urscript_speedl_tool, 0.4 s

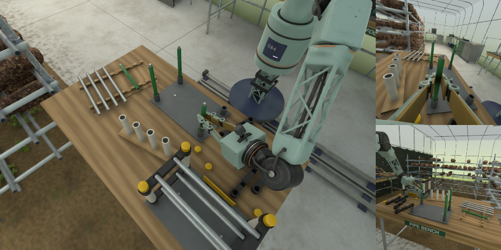R 71 614 415, -53 37 76, 82 0 57, 18. Camera 777, 1 85 53, 100 -1 0

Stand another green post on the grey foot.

speedl(in_tool([-0.001, 0.000, 0.000, 0.00, 0.00, 0.00]), a=5)
rq_move(206)
